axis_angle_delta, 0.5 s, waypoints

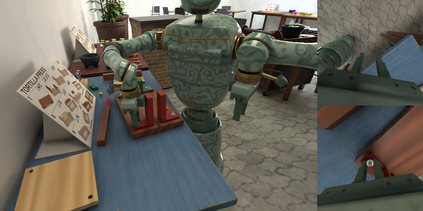R 572 -42 60, -6 4 -100, -88 -47 3, 20. L 443 304 143, 0 0 -100, 99 -11 0, 36. Base. Camera 1004 378 483, -70 -50 -51, -57 82 -3

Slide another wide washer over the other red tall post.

right position: 0.0 0.0 -0.3; rotation: 0.81 0.20 0.54 0.1; gripper: 1.7
left position: 0.0 0.0 0.0
base: 0.0 0.0 0.0
